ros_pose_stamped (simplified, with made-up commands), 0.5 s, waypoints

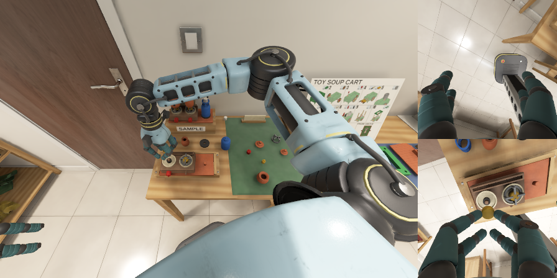R 429 -12 166, -8 6 -99, -67 -74 0, 18, tips 19 -16 131, 19 18 131, -19 11 129, -19 -9 129. L 292 332 258, 0 0 -100, 0 -100 0, 112, tips 19 66 131, 19 -66 131, -19 -66 131, -19 66 131. Base. Head -28 53. Camera 119 -33 593, 53 -29 -80, -47 -88 0
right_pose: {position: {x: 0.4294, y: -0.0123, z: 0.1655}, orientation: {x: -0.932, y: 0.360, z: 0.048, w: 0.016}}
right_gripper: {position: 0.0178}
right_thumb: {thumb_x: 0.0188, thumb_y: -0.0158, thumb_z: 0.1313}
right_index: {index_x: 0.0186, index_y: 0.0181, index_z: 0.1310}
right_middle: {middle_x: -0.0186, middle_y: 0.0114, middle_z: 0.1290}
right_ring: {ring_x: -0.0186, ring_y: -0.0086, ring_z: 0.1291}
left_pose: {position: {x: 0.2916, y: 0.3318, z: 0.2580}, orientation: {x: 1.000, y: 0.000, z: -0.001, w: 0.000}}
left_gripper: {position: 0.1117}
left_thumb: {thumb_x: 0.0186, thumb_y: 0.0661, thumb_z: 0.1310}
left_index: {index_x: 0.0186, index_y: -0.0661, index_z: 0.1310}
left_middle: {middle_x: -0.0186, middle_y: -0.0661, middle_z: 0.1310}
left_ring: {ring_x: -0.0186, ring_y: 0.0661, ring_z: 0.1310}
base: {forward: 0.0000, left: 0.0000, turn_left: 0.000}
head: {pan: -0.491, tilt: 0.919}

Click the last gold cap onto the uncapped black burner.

right_pose: {position: {x: 0.4277, y: -0.0060, z: 0.1149}, orientation: {x: -0.928, y: 0.368, z: 0.046, w: 0.020}}
right_gripper: {position: 0.0029}
right_thumb: {thumb_x: 0.0188, thumb_y: -0.0108, thumb_z: 0.1298}
right_index: {index_x: 0.0186, index_y: 0.0107, index_z: 0.1289}
right_middle: {middle_x: -0.0186, middle_y: 0.0119, middle_z: 0.1290}
right_ring: {ring_x: -0.0186, ring_y: -0.0083, ring_z: 0.1290}
left_pose: {position: {x: 0.2918, y: 0.3309, z: 0.2582}, orientation: {x: 1.000, y: 0.000, z: 0.000, w: 0.000}}
base: {forward: -0.0001, left: 0.0000, turn_left: 0.000}
